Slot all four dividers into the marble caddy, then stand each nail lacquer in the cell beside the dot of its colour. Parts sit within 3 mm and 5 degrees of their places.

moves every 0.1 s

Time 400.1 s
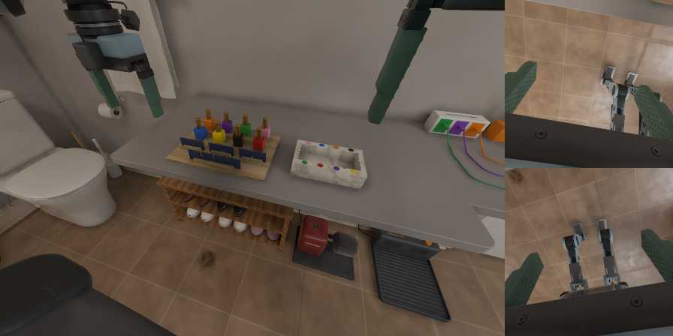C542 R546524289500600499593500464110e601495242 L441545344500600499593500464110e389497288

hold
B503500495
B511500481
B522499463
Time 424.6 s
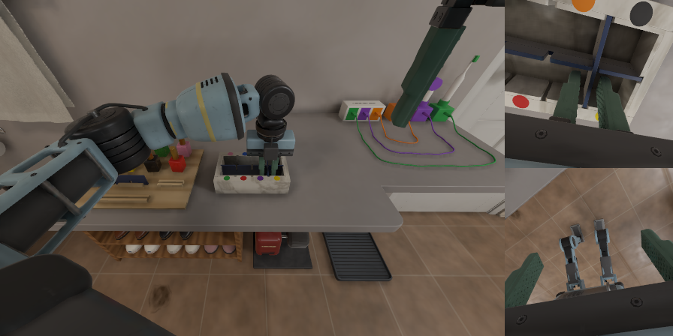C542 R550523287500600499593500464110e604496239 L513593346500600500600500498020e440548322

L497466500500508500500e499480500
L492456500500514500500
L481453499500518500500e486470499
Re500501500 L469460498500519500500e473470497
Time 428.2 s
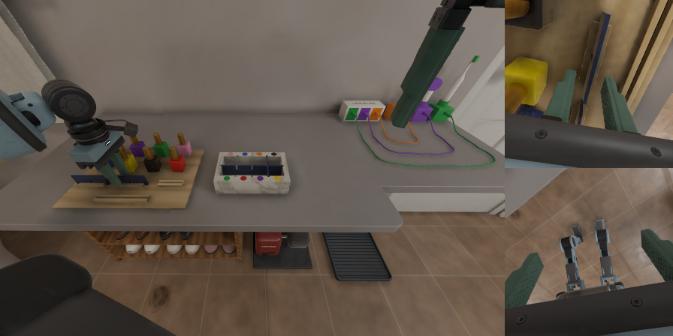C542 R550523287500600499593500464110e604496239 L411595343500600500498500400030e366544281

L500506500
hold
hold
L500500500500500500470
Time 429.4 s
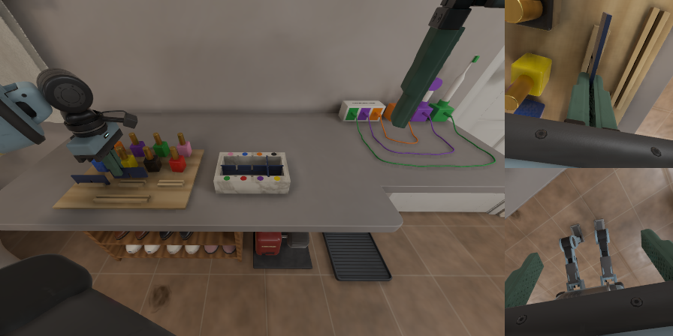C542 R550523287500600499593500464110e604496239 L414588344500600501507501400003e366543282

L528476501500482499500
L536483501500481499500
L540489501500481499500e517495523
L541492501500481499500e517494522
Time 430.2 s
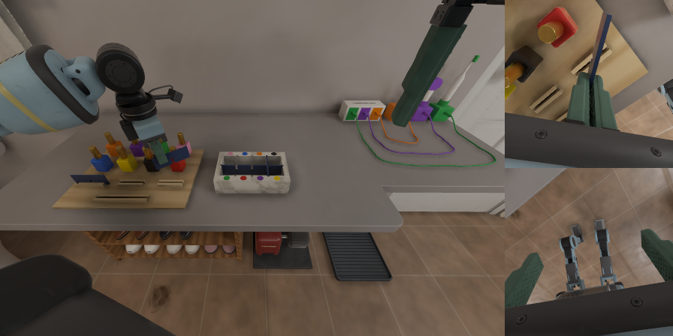C542 R550523286500600499593500464110e604496239 L445579344501600503557502418003e381540300

L542500501500480499500
L541500502501480499500
L541500502501480499500
L542500501501481499500e530496518
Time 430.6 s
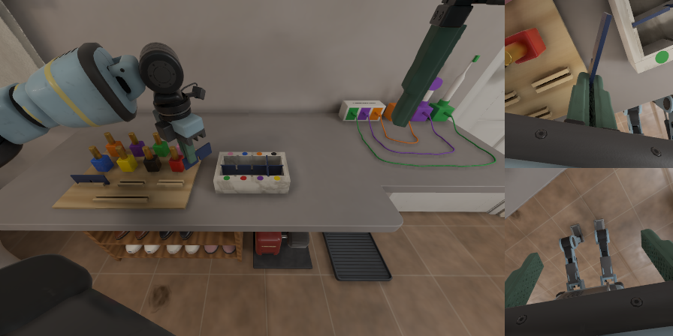C542 R550523286500600499593500464110e604496239 L465580345501600504580502441003e394539309

L542500501501481499500e532495517
L541500501501480499500e532495515
L541501501501480499500
L541500502501481499500
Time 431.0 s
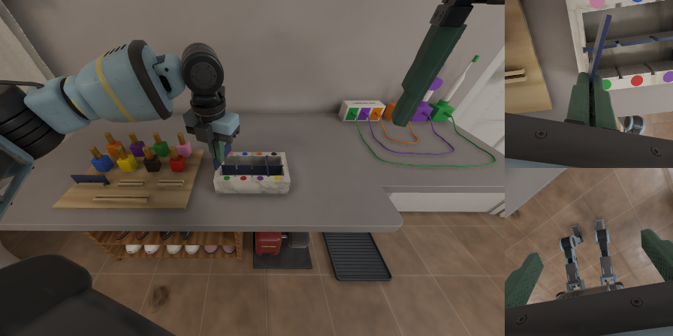C542 R550523286500600499593500464110e604496239 L483580345500600506594502466003e408537316

L541502501501481499500
L539502501501482499500
L533502501501484499500
L525502501501488499500
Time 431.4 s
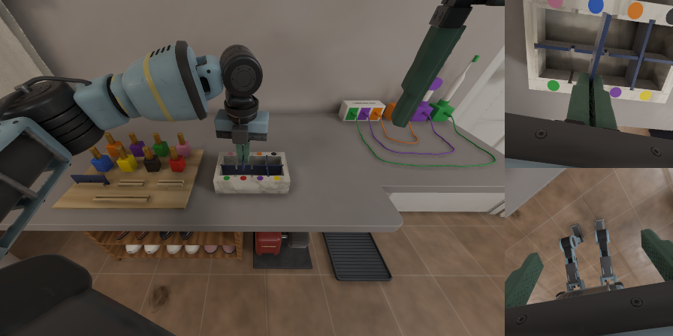C542 R550523286500600499593500464110e604496239 L498581345500600507600501491003e423537320

L516503500500492499500
L510503500500495499500e509497501
L506502501500497499500
L503502500500498500500
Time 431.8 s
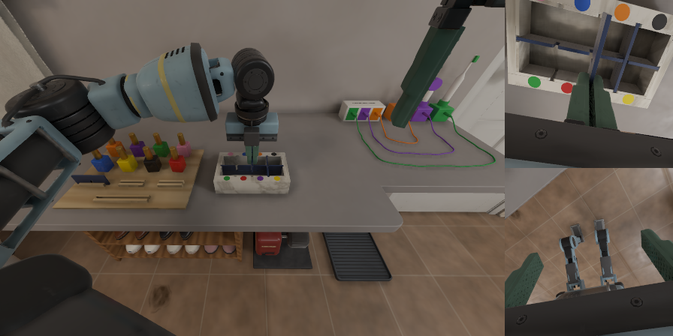C542 R550523287500600499593500464110e604496239 L502582346500600507600500498003e428537321

hold
hold
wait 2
L499500500
L498504500
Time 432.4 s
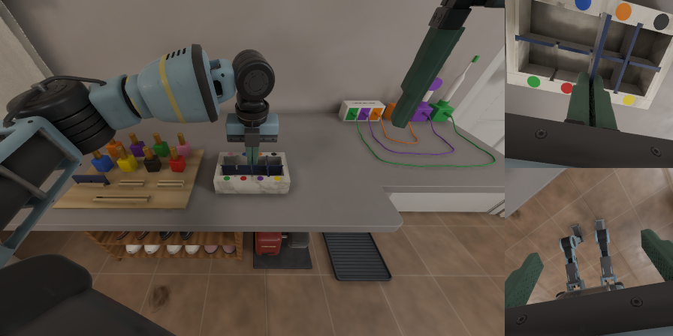C542 R550523287500600499593500464110e604496239 L502582346500600507600500498003e428537321

L499507500
L500508500
L500506500
L500504498
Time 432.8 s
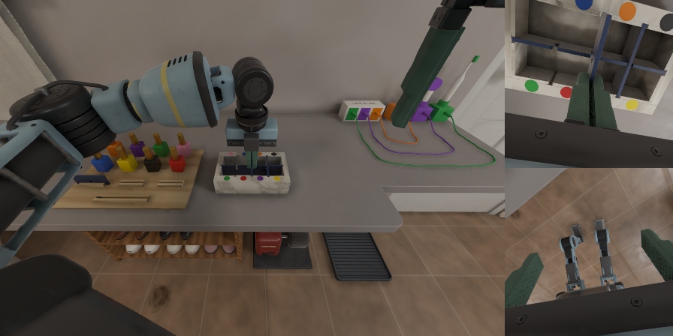C542 R550523287500600499593500464110e604496239 L502585345500600507600500498003e428538321

L500502498499500500500
L500503499496500500500
L500505500493500500500
L500509501
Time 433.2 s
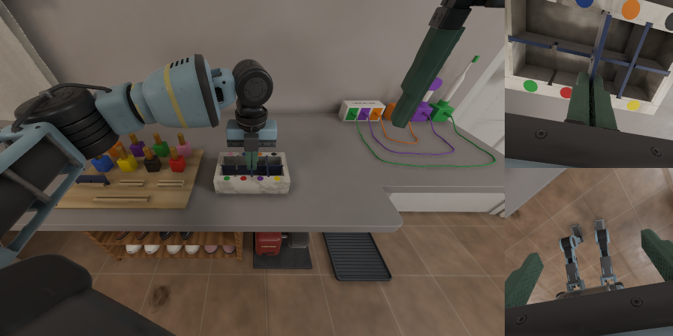C542 R550523287500600499593500464110e604496239 L502587345500600500600500498003e428540321

L500511501
L500512501
L500513501
L500512501
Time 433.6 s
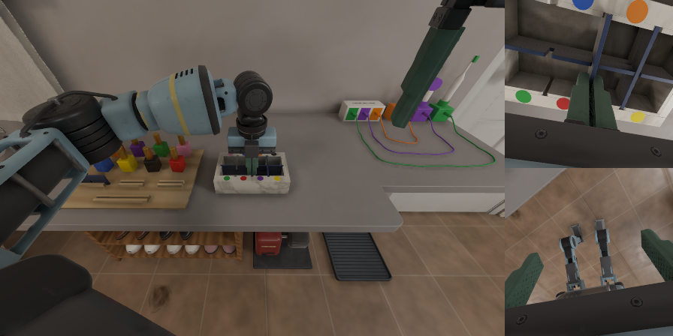C542 R550523287500600499593500464110e604496239 L502592346500600500600500498003e428542321

L500510500
hold
hold
hold
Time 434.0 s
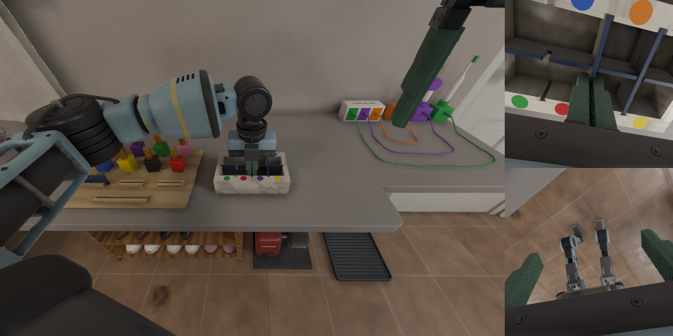C542 R550523287500600499593500464110e604496239 L502594345500600500600500498003e428544321

L500501500500500500517
hold
hold
hold
L500495500
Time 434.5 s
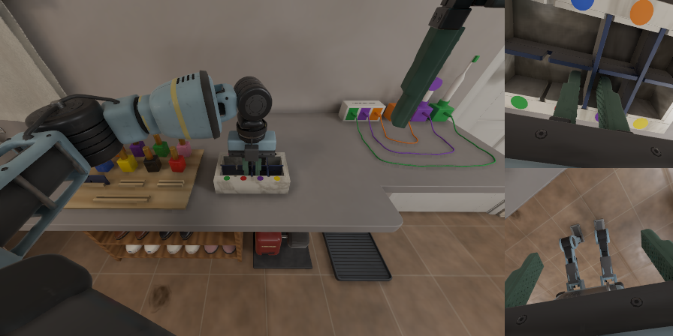C542 R550523287500600499593500464110e604496239 L502594345500600500600500498020e428544321

L500486500
L499474500500503500500
L496462500500508500500e499480499
L489461500500512500500e493480498
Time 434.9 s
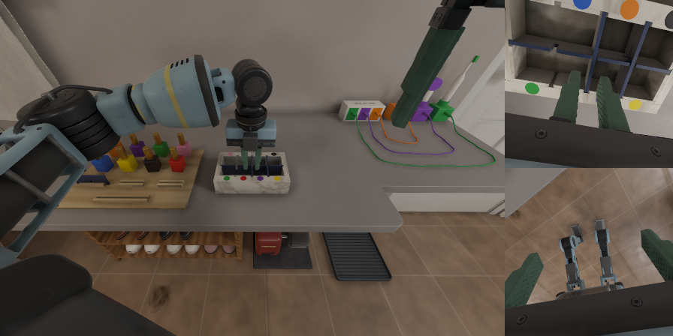C542 R550523287500600499593500464110e604496239 L501584346500600500600500493020e428539321

L478470499500513500500e481485496
L465483499499515500500
L455493499500517500500
L448499499500518500510
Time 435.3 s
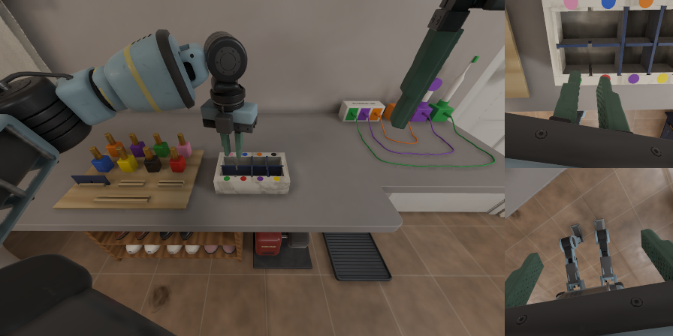C542 R550524287500600499593500464110e604496239 L487576345500600500596500471020e416536319

L446501499500518500500
L445501499500519501500
L445501498500519501500
L446500499499519500500e459501477
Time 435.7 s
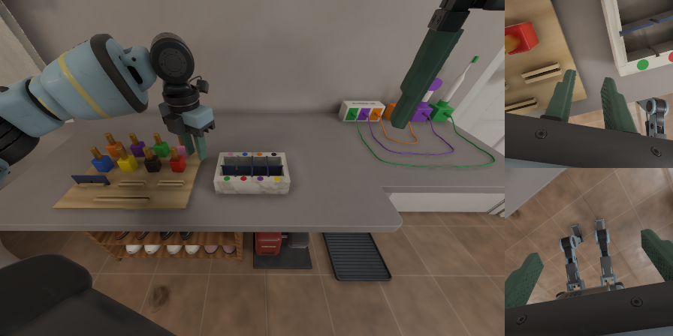C542 R550524287500600499593500464110e604496239 L464576345500600501584500446030e396539311

L446500499499519500500
L446500499500519500500
L445500499500519501500
L445500499500519501500
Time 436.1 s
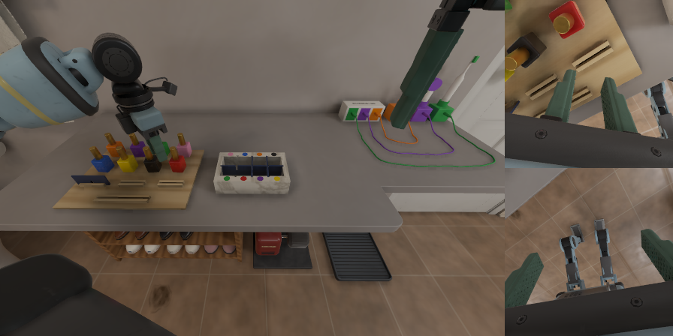C542 R550524287500600499593500464110e604496239 L441576345500600500566500425030e381540300

L446500498500519500500
L446500499500519500500
L445501499500519500500
L446502499500519500500
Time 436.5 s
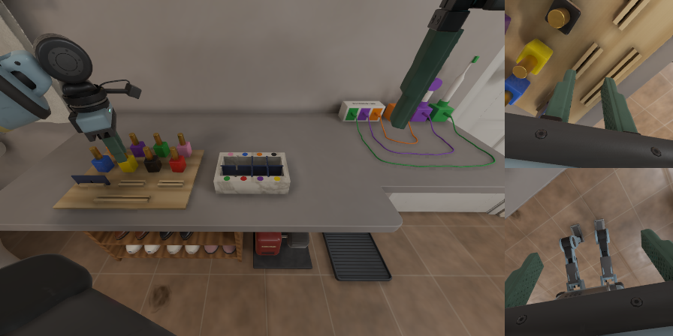C542 R550524287500600499593500464110e604496239 L417576344501600500542499409030e369542287

L446502499501519501500
L446505499501519501500
L448509499500519500500
L455512499500516500500
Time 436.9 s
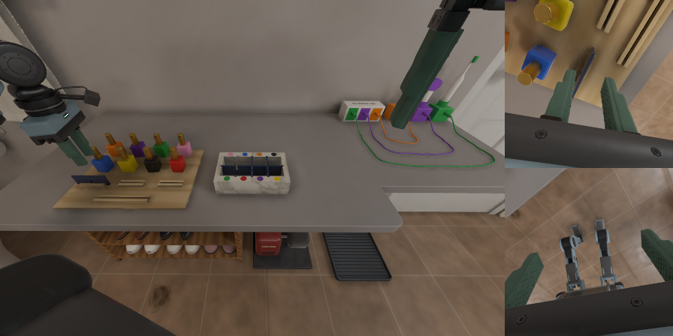C542 R550524287500600499593500464110e604496239 L395578344501600500516500401030e363542276

L466514499500513501500
L478514499500510501500
L489513500500507500500
L495510500501504500500
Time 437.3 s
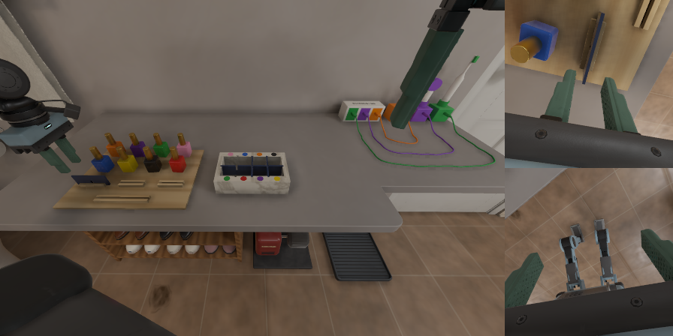C542 R550524287500600499593500464110e604496239 L384584344501600500500500400030e360543271

L498507500501502500500
L499504500500501500500
hold
hold
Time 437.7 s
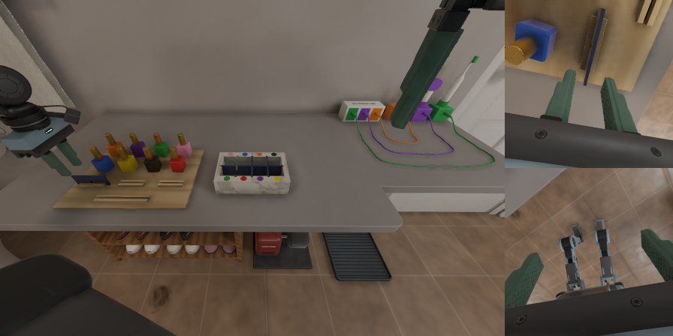C542 R550524287500600499593500464110e604496239 L383586344501600500498500400030e360543271

hold
L502504501500500501500
L503509501
L502514501
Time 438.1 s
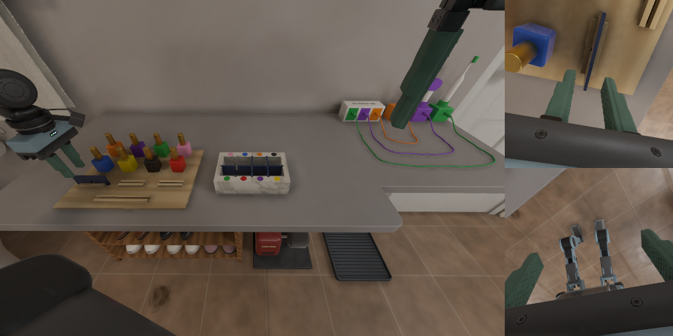C542 R550524287500600499593500464110e604496239 L384588344500600500498500400030e360543271

L501517500
L500517499
L500515500
L500510500
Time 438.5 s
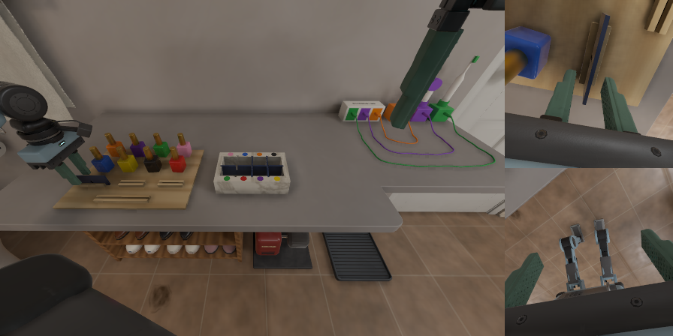C542 R550524287500600499593500464110e604496239 L384595344500600500498500400030e360543271

L500506500
hold
hold
L500500500500500500470
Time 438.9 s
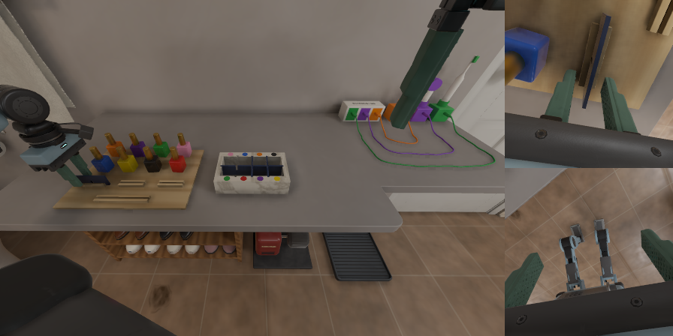C542 R550524287500600499593500464110e604496239 L384596344500600500498500400030e360543270

hold
hold
hold
L500498500
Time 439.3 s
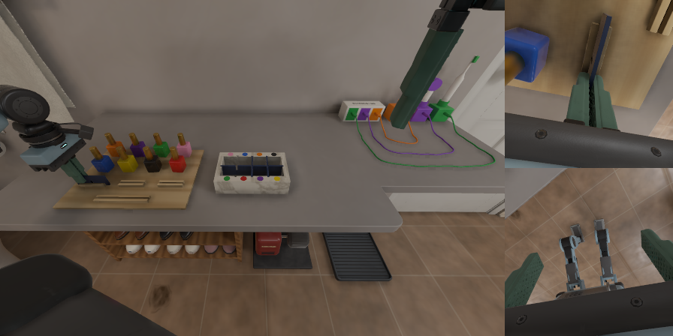C542 R550524287500600499593500464110e604496239 L384596344500600500498500400003e360543270

L500490500e499502500
L502480500501498500500e500502501
L507469500501491500500
L515462500500485500500
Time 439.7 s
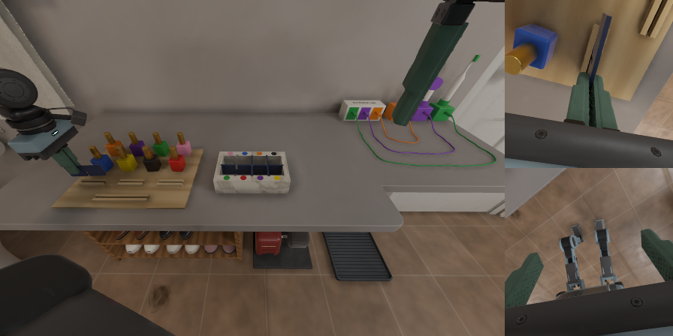C542 R550523286500600499593500464110e604495239 L386585344500600501507501400003e360543271

L527463501500482499500
L538469501500481499500
L546478501500481499500e511496523
Re500498500 L550486501500481499500e513494523
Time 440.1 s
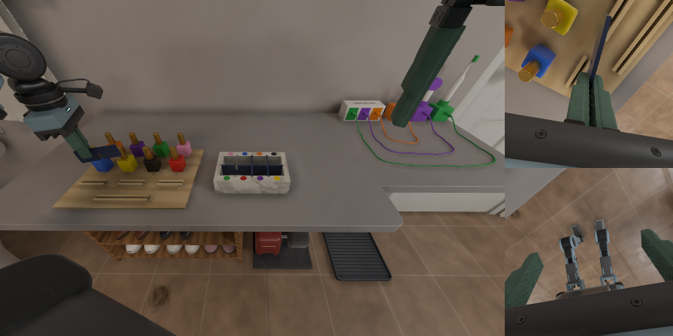C542 R550523286500600499593500464110e604496239 L400574344500600502531501405003e364542279

L551492502500481499500e515495524
L552495502501480499500e516497525
L552498501501480499500e519497525
L553500501501480499500e521496527
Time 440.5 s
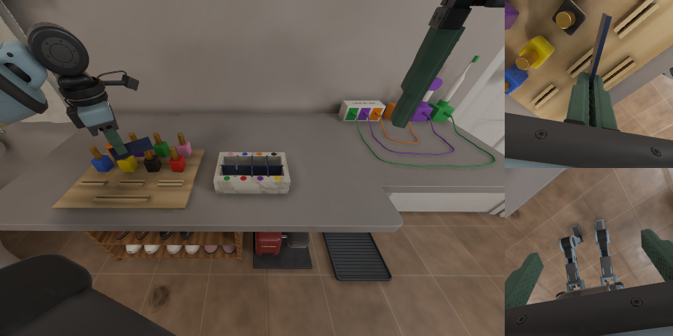C542 R550523287500600499593500464110e604496239 L425572345500600503559502419003e371540289

L553500501500480498500e523496528
L552500501500480498500e525496527
L552500502501481499500e528495527
L552500502501481499500e531494527
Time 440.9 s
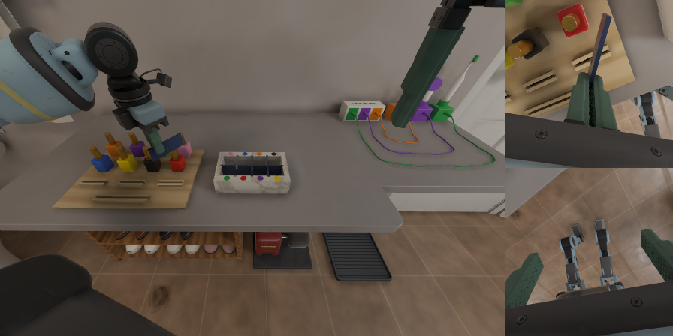C542 R550523287500600499593500464110e604496239 L447572345501600505580502439003e382538301

L552500501501480499500
L552500501501480499500
L552502501501480499500
L551504501501480498500
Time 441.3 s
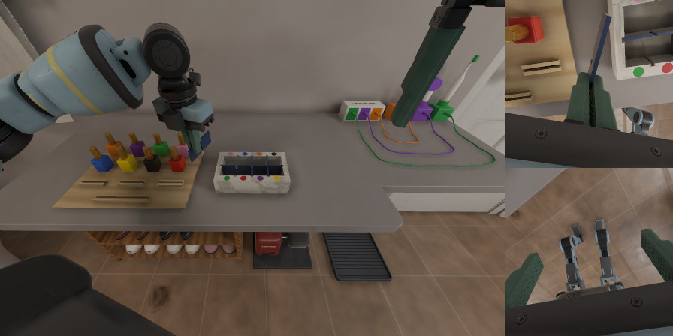C542 R550523287500600499593500464110e604496239 L470573345500600506594502466003e398537312

L550507501501481498500e540498518
L548509502501482499500e539498515
L539512502501484499500e533499511
L528514501500487499500
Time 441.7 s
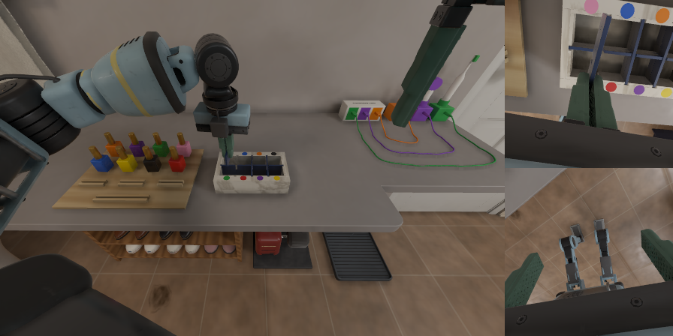C542 R550523287500600499593500464110e604496239 L488577346500600507600501490003e414536318

L516514500500492499500
L508513500500495500500
L503508500501497500500
L501505500500498500500
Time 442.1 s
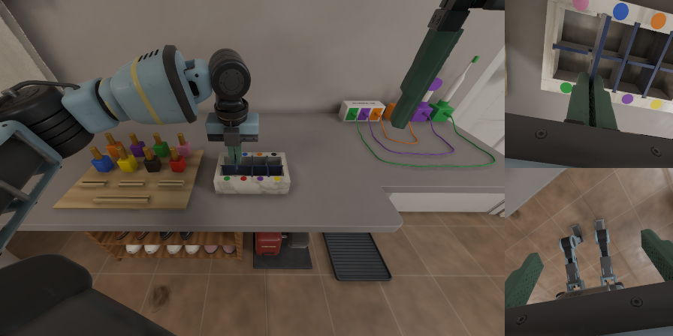C542 R550524287500600499593500464110e604496239 L492582346500600507600500497003e418538320

hold
hold
hold
L499500500
L498500500500499499500
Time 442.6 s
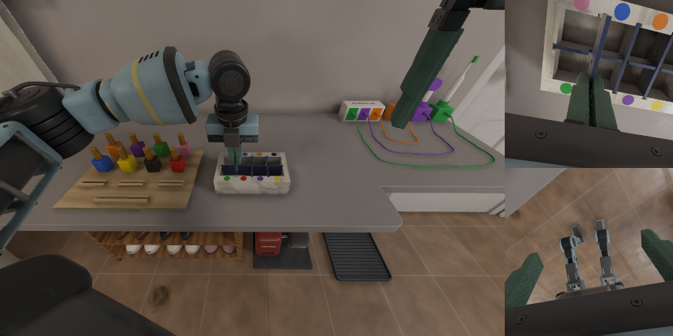C542 R550524287500600499593500464110e604496239 L491583346500600507600500498003e418539320

L498503500
L499507500
L500508500
L500507500
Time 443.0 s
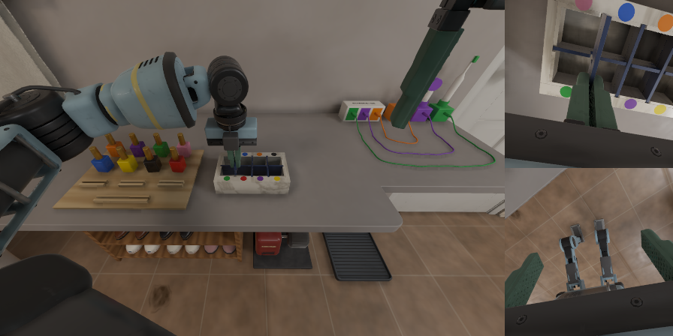C542 R550524287500600499593500464110e604496239 L491585346501600507600500499003e417540319

L500504499
L500502498499500500500
L500502498496500500500
L500505500494500500500
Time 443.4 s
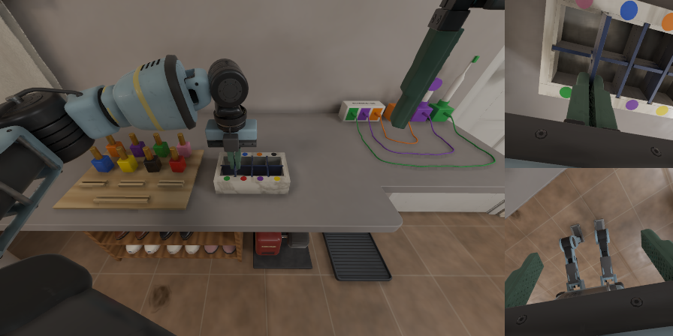C542 R550524287500600499593500464110e604496239 L491586345501600503600499499003e417541319

L500509500495500500500
L500511501
L500513501
L500513501
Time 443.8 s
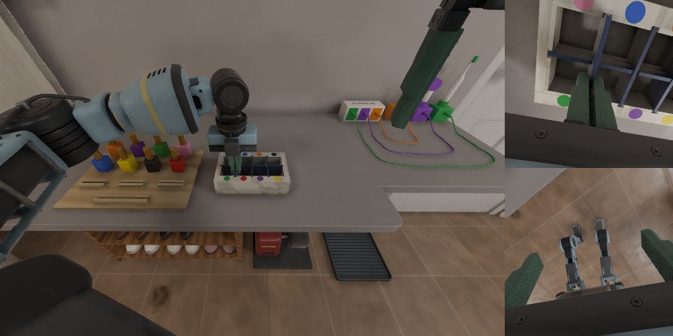C542 R550524287500600499593500464110e604496239 L491591346500600500600500499003e418543320

L500512500
L500510500
hold
hold
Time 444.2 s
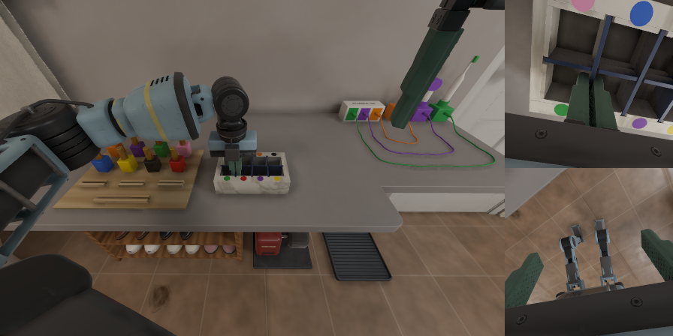C542 R550524287500600499593500464110e604496239 L491594346501600500600499499003e418545320

hold
L500501500500500501517
hold
L500500500
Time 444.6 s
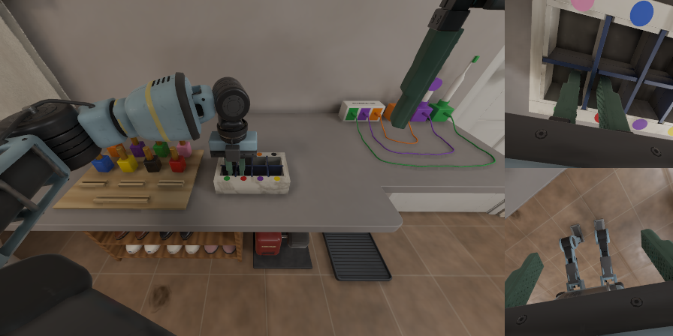C542 R550524287500600499593500464110e604496239 L491595346500600500600500499020e418545320

hold
L500495500
L500486500
L498474500e500486500
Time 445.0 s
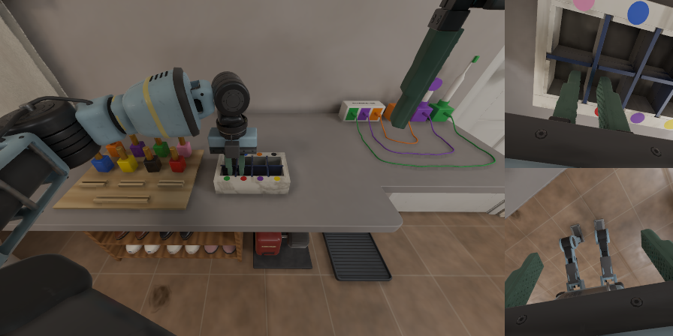C542 R550524287500600499593500464110e604496239 L491591346500600500600500499020e418544320

L496461501e499478499
L486457502
L473461504
L460474507
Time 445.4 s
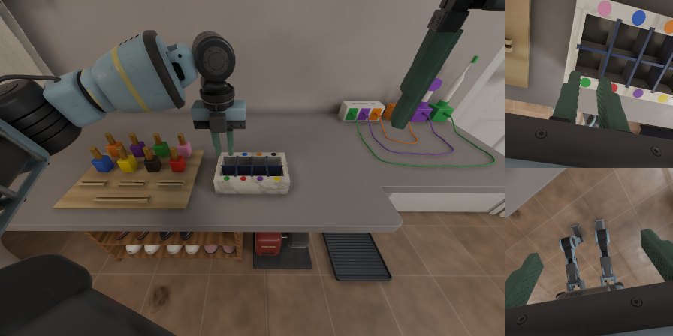C542 R550524287500600499593500464110e604496239 L485576347500600500600500499020e414536318

L452486509
L448495509500501500514
L446499509
L446500510e464502482
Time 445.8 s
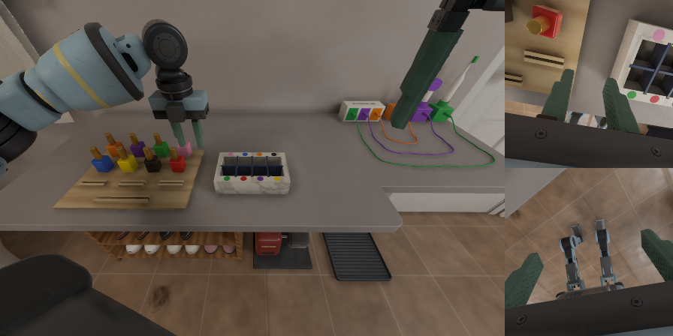C542 R550524287500600499593500464110e604496239 L460572351500600500600500498034e399537312

L446500510e467500481
L447500510
L447500509
L446501509
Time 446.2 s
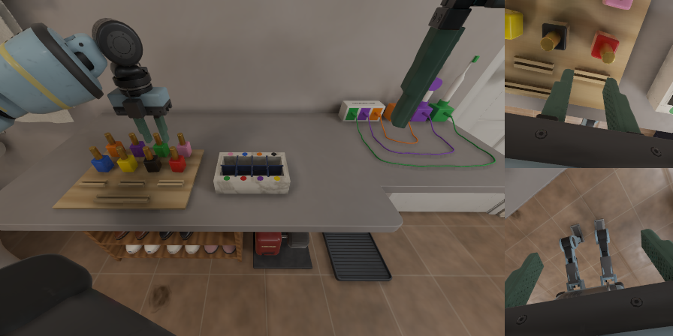C542 R550523287500600499593500464110e604496239 L437572356500600500600500498034e386538304

L446501510
L448502510
L450502509
L458503507
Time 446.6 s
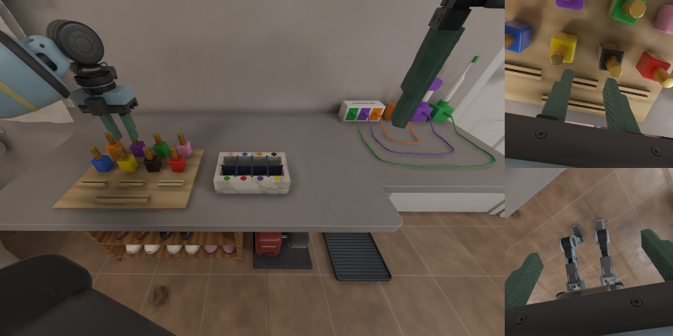C542 R550523287500600499593500464110e604496239 L416572360500600500600500498034e378539297

L469503505
L481504504
L489504502
L494503501
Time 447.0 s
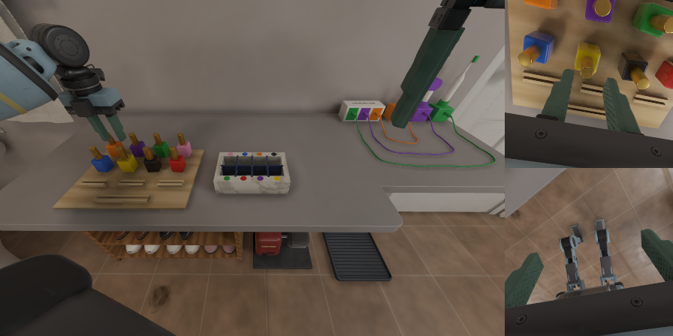C542 R550523287500600499593500464110e604496239 L408574361500600500600500498034e375540294

hold
hold
hold
L501505499
L501510498
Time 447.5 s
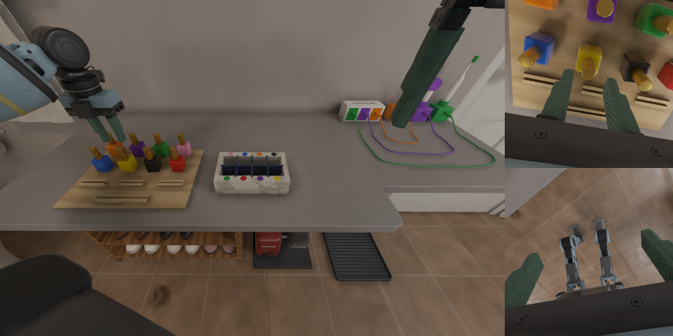C542 R550523287500600499593500464110e604496239 L408575361500600500600500498034e375541294

L500516498e496501496
L500519499e496501496
L500519500
L500516500
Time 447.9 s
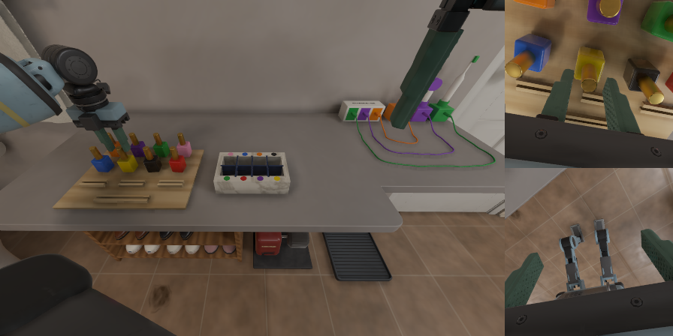C542 R550524287500600499593500464110e604496239 L408582361500600500600500498034e374542293

L500510500
L500506500
L500503500
hold
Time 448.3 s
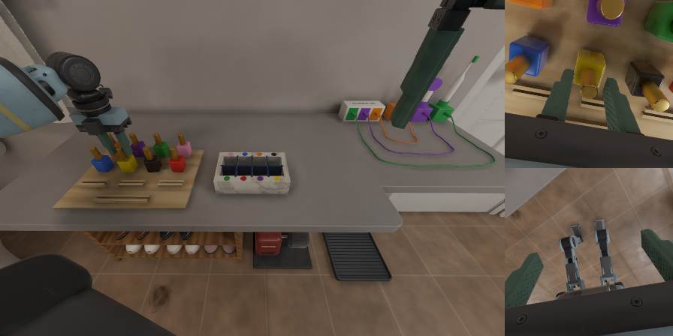C542 R550524287500600499593500464110e604496239 L408585361500600500600500498034e373542292

hold
L500500500500500500466
hold
hold
hold
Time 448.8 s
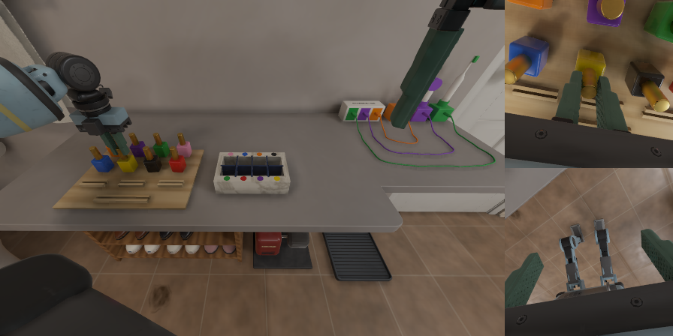C542 R550524287500600499593500464110e604496239 L408585361500600500600500498016e373542292

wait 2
L500495500
L500487500
L503474500
L506462499
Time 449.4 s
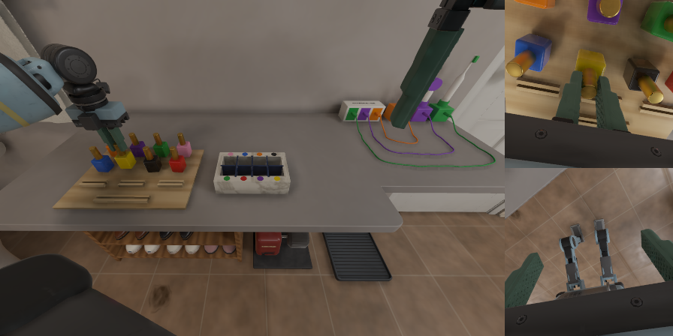C542 R550524287500600499593500464110e604496239 L408580361500600500600500498016e374541293

L513456498
L523456497
L535464495e517486515
L544478494e518489516
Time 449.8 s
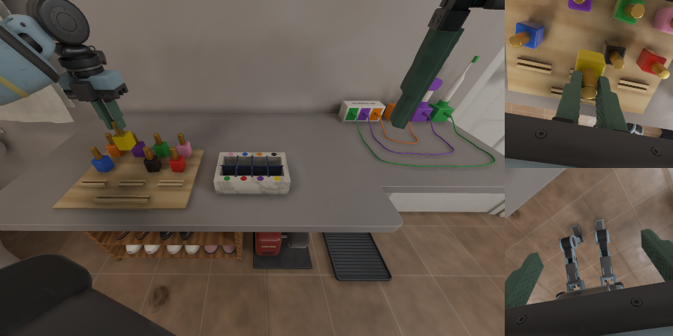C542 R550524287500600499593500464110e604496239 L417562359500600500600500498016e379536298

L550489494e519491515
L553497494e521492516
L554499493e522489515
L553499493500500499500e523491515
